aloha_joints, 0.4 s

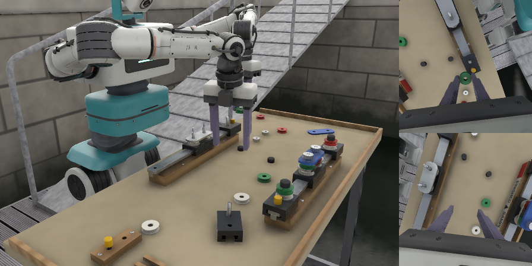R joints 106 23 -102 87 109 -80 -40, 486 -59 108, -3 12 -99, 98 20 0, 74. L joints 119 51 -110 122 107 -84 -38, 371 203 122, 0 1 -100, -96 27 0, 36. Torso joints 339. Base. Camera 930 -832 463, -54 77 -34, 82 58 -1
[2.084, 0.884, -1.924, 2.134, 1.863, -1.458, -0.668, 0.28, 1.841, 0.400, -1.786, 1.513, 1.910, -1.389, -0.704, 0.58, 0.339, 0.000, 0.000, 0.000]

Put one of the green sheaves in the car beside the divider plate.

[2.082, 0.571, -1.833, 2.068, 1.960, -1.400, -0.437, 0.21, 1.812, 0.492, -1.808, 1.355, 1.862, -1.471, -1.107, 0.58, 0.339, 0.000, 0.000, 0.000]
